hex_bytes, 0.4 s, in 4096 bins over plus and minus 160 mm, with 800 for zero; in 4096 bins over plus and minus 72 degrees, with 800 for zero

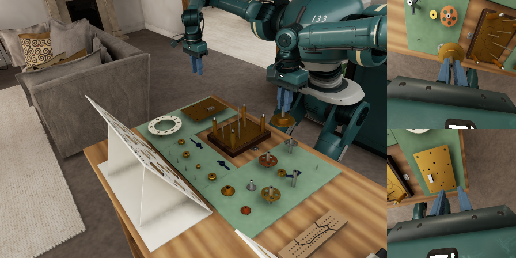R -30 451 1089, 1 100 0, -56 0 83, 28. L 232 448 745, 0 100 -1, -56 1 83, 11. Base. Camera 621, -6 56 83, 99 10 0

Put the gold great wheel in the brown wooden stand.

800800800800800800BF3843C1C6D2800800800FFF800800800
